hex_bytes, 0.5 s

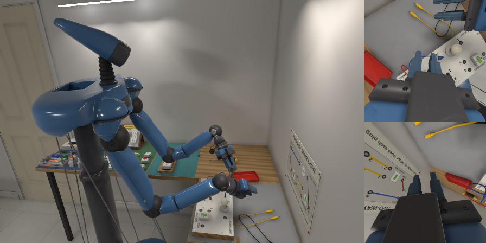R 301 745 919, 75 55 37, -66 65 37, 23. L 233 700 1053, 34 80 -49, -82 0 -58, 19. Base. Camera 888, -2 36 93, 100 6 0

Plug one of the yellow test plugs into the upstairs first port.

9197019248A8864C66C1397580A86880082E7F6CC3800800800
